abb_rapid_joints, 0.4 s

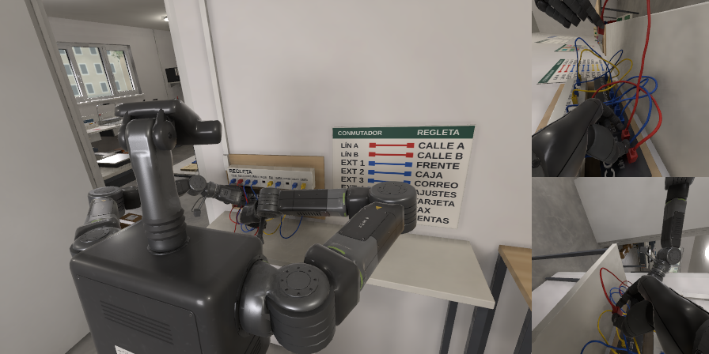R joints 100 26 -96 118 49 -51 6, 459 60 962, 64 0 -77, 0 100 0, 2, tips 15 36 124, 16 60 125, 7 45 63, -10 44 56, -22 42 51. L joints 94 55 -97 86 123 -27 -100, 638 225 940, 76 -6 -65, 5 100 -3, 9, tips 14 -30 124, 15 -64 125, 6 -44 73, -10 -41 66, -21 -39 62. Torso joints 247. Base. Camera -258 -326 1456, 84 40 -36, 39 -91 -10
T_ROB_R: MoveAbsJ [99.6,25.7,-95.5,118.2,48.7,-50.6,6.2], vmax, fine, tool0;
T_ROB_R: g_MoveTo 1.9;
T_ROB_R: Set_thumb [14.9,35.8,123.6];
T_ROB_R: Set_index [15.7,60.0,125.2];
T_ROB_R: Set_middle [6.8,45.4,62.6];
T_ROB_R: Set_ring [-9.8,43.5,55.5];
T_ROB_R: Set_little [-22.3,42.4,50.8];
T_ROB_L: MoveAbsJ [93.6,54.8,-96.8,86.4,122.6,-27.5,-99.7], vmax, fine, tool0;
T_ROB_L: g_MoveTo 8.8;
T_ROB_L: Set_thumb [14.0,-30.2,124.0];
T_ROB_L: Set_index [15.2,-63.7,125.4];
T_ROB_L: Set_middle [6.3,-44.2,72.6];
T_ROB_L: Set_ring [-9.6,-40.5,65.9];
T_ROB_L: Set_little [-20.8,-38.7,62.3];
Set_torso [246.8];
Set_base [0.0,0.0,0.0];

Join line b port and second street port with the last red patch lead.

T_ROB_R: MoveAbsJ [99.6,25.7,-95.5,118.3,48.7,-50.7,6.3], vmax, fine, tool0;
T_ROB_R: g_MoveTo 0.0;
T_ROB_R: Set_thumb [16.4,47.9,119.5];
T_ROB_R: Set_index [18.0,46.2,120.3];
T_ROB_R: Set_middle [6.8,45.4,62.8];
T_ROB_R: Set_ring [-9.9,43.6,55.3];
T_ROB_R: Set_little [-22.0,42.4,51.0];
T_ROB_L: MoveAbsJ [95.8,56.8,-97.6,89.5,121.0,-27.9,-96.5], vmax, fine, tool0;
T_ROB_L: g_MoveTo 13.6;
T_ROB_L: Set_thumb [14.3,-26.6,124.7];
T_ROB_L: Set_index [15.2,-64.5,125.1];
T_ROB_L: Set_middle [6.4,-43.1,74.3];
T_ROB_L: Set_ring [-9.7,-40.7,66.1];
T_ROB_L: Set_little [-20.7,-38.9,62.2];
